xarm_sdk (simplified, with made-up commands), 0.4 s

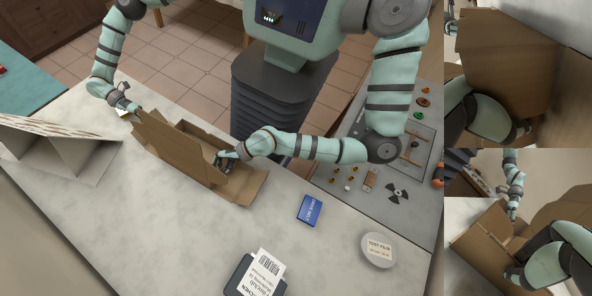R 456 -303 56, -2 49 -87, -2 87 49, 0, tips 12 32 104, 15 42 105, 4 43 104. L 452 37 25, 67 7 -74, -10 99 0, 0, tips 11 -31 104, 17 -40 105, 4 -41 104. Base. Camera 660 216 684, -39 -31 -87, -59 80 -2
right.set_servo_cartesian([456.2, -302.6, 55.7, 150.6, -0.2, -178.5])
right.set_gripper_position(0)
right.move_thumb(12.1, 32.3, 103.9)
right.move_index(15.2, 42.4, 105.3)
right.move_middle(4.3, 43.4, 104.3)
left.set_servo_cartesian([452.1, 36.7, 25.1, 179.9, 42.3, -174.4])
left.set_gripper_position(0)
left.move_thumb(11.1, -31.2, 103.6)
left.move_index(17.5, -39.8, 104.7)
left.move_middle(4.1, -41.1, 104.5)
base.move(0.0, 0.0, 0.0)

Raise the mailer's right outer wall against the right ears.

right.set_servo_cartesian([456.6, -289.7, 85.6, 159.0, -0.1, -178.5])
right.move_thumb(14.7, 50.9, 96.2)
right.move_index(16.3, 29.9, 100.0)
right.move_middle(3.9, 39.5, 102.2)
left.set_servo_cartesian([452.9, 37.9, 18.5, 179.9, 43.9, -174.5])
left.move_thumb(17.5, -65.6, 82.8)
left.move_index(14.9, -16.0, 90.1)
left.move_middle(4.2, -30.3, 97.5)
base.move(0.1, -0.2, 0.0)
